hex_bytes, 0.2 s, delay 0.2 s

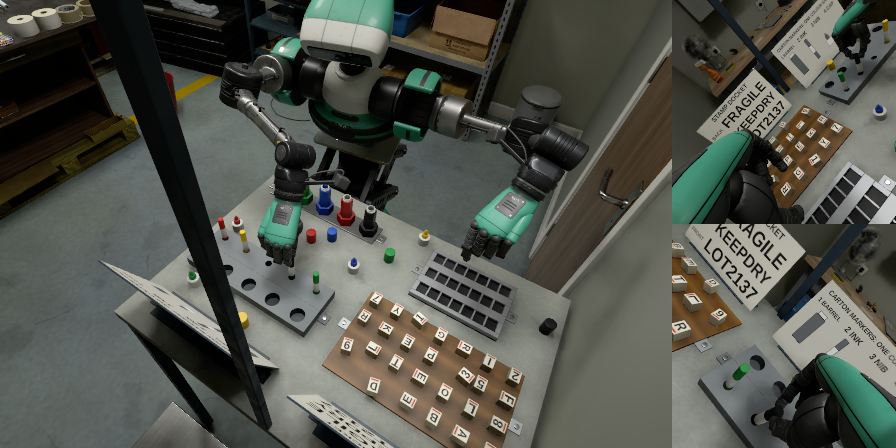R -78 680 507, 0 100 0, -27 0 -96, 2, tips 15 33 124, 16 56 126, 6 44 72, -10 40 64, -21 39 58. L 286 576 461, 0 100 0, 76 0 64, 26, tips 15 -18 125, 15 -76 125, 7 -43 74, -10 -40 66, -21 -40 59. Base. Camera 1639, 2 75 67, 100 -3 0

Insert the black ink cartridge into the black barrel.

85C77969F800800800FFF8008008008008008008008007EC8018007EB7FA7FE7EB800800800800800800B9D800800800800800800800800800800800800800800800800800800
